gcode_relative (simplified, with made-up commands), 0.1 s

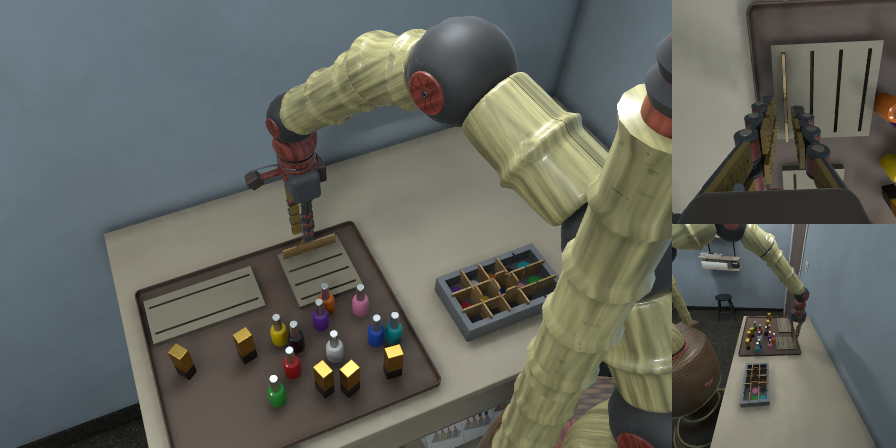R 551 424 83, 0 -1 -100, -93 -36 0, 16. Base. Camera -233 344 1011, 65 2 -76, -1 -100 -3

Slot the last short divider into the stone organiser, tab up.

G91 G1 X-0.3 Y0.4 Z-6.4
